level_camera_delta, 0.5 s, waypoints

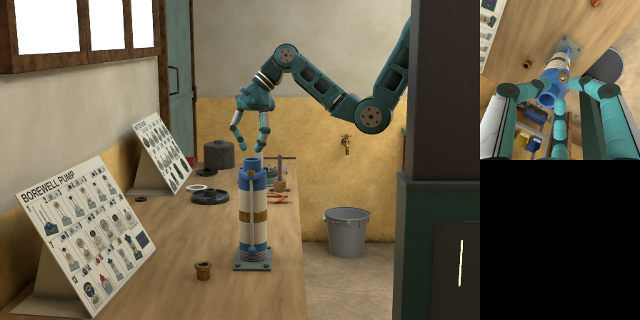R 30 271 1514, -8 99 -14, 100 8 -1, 30, tips 0 -23 152, 20 12 152, -20 12 152. Base. Camera 565, 0 20 98, 100 2 0

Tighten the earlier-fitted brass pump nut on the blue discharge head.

R500496500500500500501i500500500m500500500 B500500500
